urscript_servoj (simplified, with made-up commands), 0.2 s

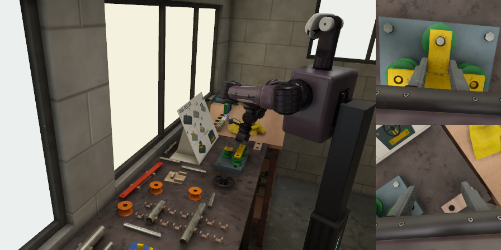R joints 46 61 -55 112 -69 -40 -52, 519 -264 183, 47 -3 -88, -8 -100 -1, 76. L joints 82 -7 -113 75 -72 -19 19, 463 -57 90, 27 12 -96, 42 -91 0, 34. Torso joints 932. Base. Camera -395 1213 822, 65 -66 -37, -70 -71 4
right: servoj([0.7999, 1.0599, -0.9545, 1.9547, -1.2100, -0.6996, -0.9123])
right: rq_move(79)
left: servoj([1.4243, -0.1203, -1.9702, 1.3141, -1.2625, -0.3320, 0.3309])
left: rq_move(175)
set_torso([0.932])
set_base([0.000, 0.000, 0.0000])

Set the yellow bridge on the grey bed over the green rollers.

left: servoj([1.4087, -0.1242, -1.9808, 1.2975, -1.2454, -0.3396, 0.3198])
left: rq_move(255)
set_base([0.000, 0.000, -0.0002])
